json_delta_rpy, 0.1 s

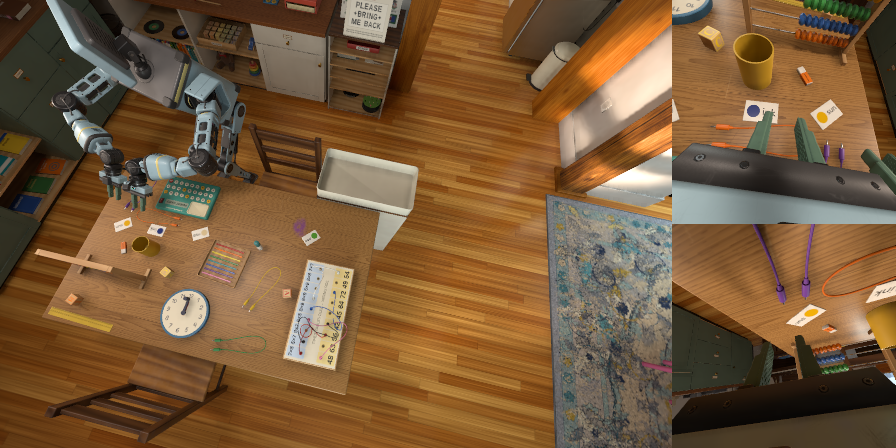R 659 2 98, 70 8 -71, -12 99 -1, 32. L 651 182 139, 70 10 -71, 14 -99 0, 32. Base. Camera 710 1239 1417, -32 -13 -94, -47 88 4

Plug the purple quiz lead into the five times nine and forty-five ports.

{"right": {"position": {"x": 0.5, "y": 2.5, "z": -11.6}}, "left": {"position": {"x": 1.4, "y": 1.7, "z": -8.1}}}
